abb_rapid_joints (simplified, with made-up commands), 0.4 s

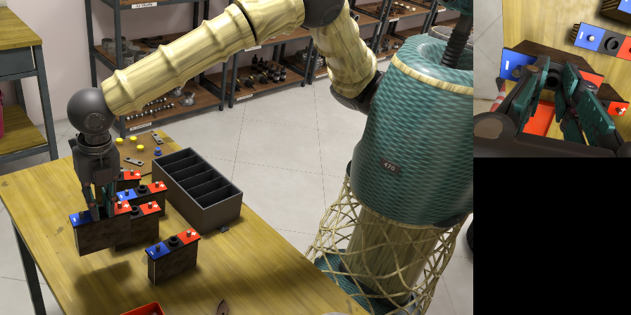R joints 132 -8 -23 77 25 -62 -98, 886 -327 187, 0 0 -100, -96 26 0, 19. Torso joints 545. Base. Camera 1235 328 835, -63 -53 -57, -70 71 11
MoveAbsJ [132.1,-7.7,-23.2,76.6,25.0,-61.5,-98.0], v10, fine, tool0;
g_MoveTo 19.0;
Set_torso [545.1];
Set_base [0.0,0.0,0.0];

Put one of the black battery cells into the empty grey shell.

MoveAbsJ [143.1,-10.6,-21.8,92.0,24.9,-57.8,-103.4], v300, fine, tool0;
g_MoveTo 0.2;
Set_base [0.2,0.0,0.0];
